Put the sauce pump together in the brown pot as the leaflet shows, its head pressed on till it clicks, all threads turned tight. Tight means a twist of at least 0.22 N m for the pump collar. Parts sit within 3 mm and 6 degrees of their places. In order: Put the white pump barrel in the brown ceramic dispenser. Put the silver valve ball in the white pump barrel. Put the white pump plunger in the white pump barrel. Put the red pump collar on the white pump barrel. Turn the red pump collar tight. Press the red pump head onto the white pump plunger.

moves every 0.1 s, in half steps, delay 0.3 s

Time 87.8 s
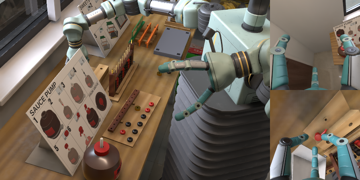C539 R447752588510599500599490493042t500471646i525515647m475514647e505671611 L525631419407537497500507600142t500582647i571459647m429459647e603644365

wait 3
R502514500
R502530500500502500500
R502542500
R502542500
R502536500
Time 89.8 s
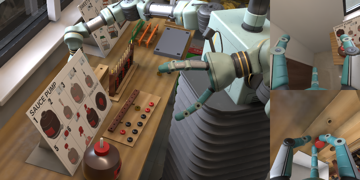C539 R448762587510599500599490492027t500480645i520510646m480510646e504676608 L525631419407537497500507600142t500582647i571459647m429459647e603644365

R498494502500496500500
R494492503500490500500m501500500
R488492502500470500500i499500500m500499500
R484494501500450500500i499499500
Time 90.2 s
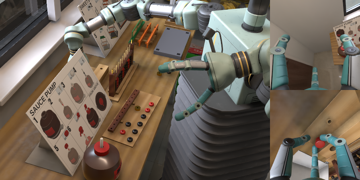C539 R448762587510599500599490492032t500477646i522512647m479512647e504676609 L525631419407537497500507600142t500582647i571459647m429459647e603644365

R482496501500438500500
R484498501500440500500
R488500500500452500500m501500500
R492500501500468500500t500495500i503502500m497502500
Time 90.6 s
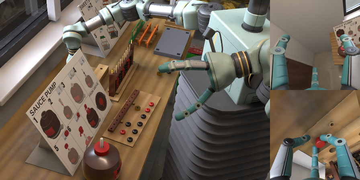C539 R446761588511599501599489507032t500476646i521513647m479512647e503676606 L525631419407537497500507600142t500582647i571459647m429459647e603644365

R496500499500482500500t500494500i505503500m496503500
R496498499
R498496498
R502492500500498502500
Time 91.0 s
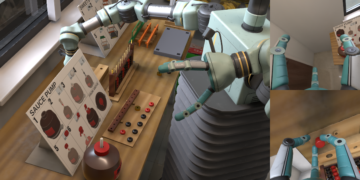C539 R443762588510599504592489537033t500475647i521512647m478512647e501676603 L525631419407537497500507600142t500582647i571459647m429459647e603644365

R504486501496482503500
R509482503494462503500
R513478506490430504500
R517478505490402504500
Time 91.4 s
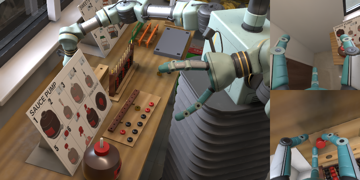C539 R442762588510599504591489540043t500471647i526515647m475515647e500676602 L525631419407537497500507600142t500582647i571459647m429459647e603644365

R520482509489382506500
R522486508489376508500
R519492507491388508500
R517494505495408507500
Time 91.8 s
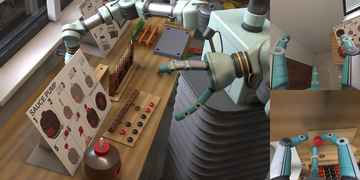C539 R444759588507600503571493570043t500471647i526515647m475515647e503673607 L525631419407537497500507600142t500582647i571459647m429459647e603644365

R511496502497444505500
R506496501498472502500
hold
hold
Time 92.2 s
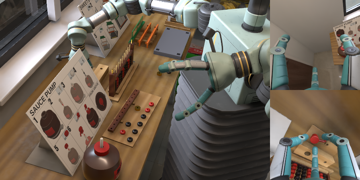C539 R447757589501600501512499599043t500471647i526515647m475515647e507671614 L525630419407537497500507600142t500582647i571459647m429459647e603644365

hold
hold
hold
hold
R504506499500498500500t500502500i496498499m504498499
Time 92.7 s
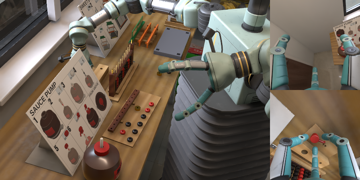C539 R447757590500600500500500600043t500471647i526515647m475515647e507670615 L525631419407537497500507600142t500582647i571459647m429459647e603644365

R504512499500496500500t500506498i491495497m509495497
R506518499500494500500t500503500i496498499m504498499
R504518499t500503501i498499501m502499501
R504514499t500508501i499499501m501499501
R504510499t500504500i497498501m502498501
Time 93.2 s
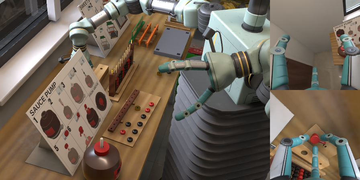C539 R447759590500600500498500600033t500474646i521512645m480512645e507671614 L525631419407537497500507600142t500582647i571459647m429459647e603644365

Rt500506500i496498500m504498500
Ri496498500m504498500
Rt500504499i495497498m505497498
Rt500511494i486492492m514492492
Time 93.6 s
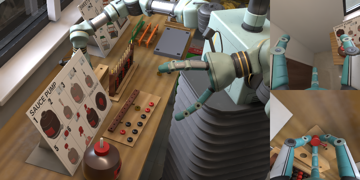C539 R448762589500600500497500600027t500480647i519511647m481511647e507673614 L525631419407537497500507600142t500582647i571459647m429459647e603644365

Rt500518490i477487486m522487486
Rt500518490i477487485m523487485
Rt500515493i480489489m519489489
R502494500t500511495i484491492m515491492
R502480502
R502462502
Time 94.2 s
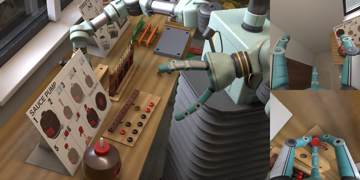C539 R448762589500600500497500600023t500482646i518510646m483510646e507673614 L525631419407537497500507600142t500582647i571459647m429459647e603644365

R502438500501500504500t500512494
R504420499501500508500
R504406499502504514500
R506400499505506517500
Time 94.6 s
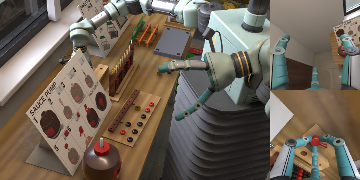C539 R448758590500600500497500600023t500482646i518510646m482510646e508671615 L525631419407537497500507600142t500582647i571459647m429459647e603644365

R508400497503510520500
R508400497504512522500
R508398497504514524500
R509394494502518526500
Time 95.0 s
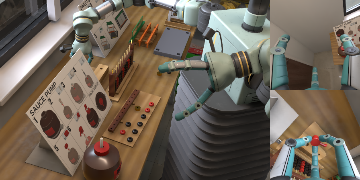C539 R448743589492600502499498600023t500482646i518510646m482510646e511664620 L525631419407537497500507600142t500582647i571459647m429459647e603644365

R513388494501522528500e533464529
R517382491499526531500
R524368486495532531500
R533362478491538528500
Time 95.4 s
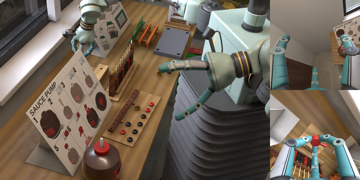C539 R449725589477597505509497600023t500482646i518510646m482510646e517658627 L525631419407537497500507600142t500582647i571459647m429459647e603644365

R550374463485544521500t500514493i482490490m518491490
R567400444480548512500t500516492i479489488m521489488
R575442416472550503500t500518491i477487486m523488486
R572474388465552500500
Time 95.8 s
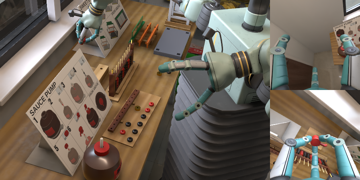C539 R452703586462592508528504596023t500482646i518510646m482510646e524652632 L525631419407537497500507600142t500582647i571459647m429459647e603644365

R562496365461556499500t500517491e442486447
R551502351459558499500t500515493i480489489m519489489e430488435
R542502346457560497500t500516491i478488487m521488487
R536500346457560495500t500517491i477488486m522488486
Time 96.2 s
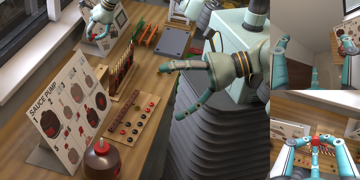C539 R464693571460592504555520581022t500482646i518510646m483510646e523649630 L525630419407537497500507600142t500582647i571459647m429459647e603644365

R528500349458558493500
R525502353460556493500
R522502358462552490500
R521502362464550490500
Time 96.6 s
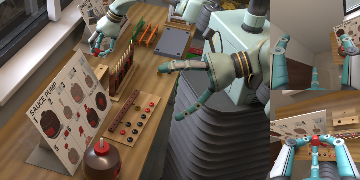C539 R471694544461592495579536550022t500482646i518510646m483510646e510647618 L525631419407537497500507600142t500582647i571459647m429459647e602645365

R517502367467546487500
R514502372473542484500
R513502378480538479500
R512502384486532478500
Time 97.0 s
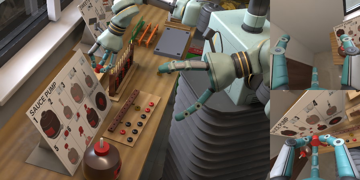C539 R474694519464592487591538514022t500482646i518510646m483510646e497650599 L525631419407537497500507600142t500582647i571459647m429459647e603645365

R512502394492528477500
R509504403496524476500t500511495i483491492m516491492
R509504413500520478500
R508506419504518479500
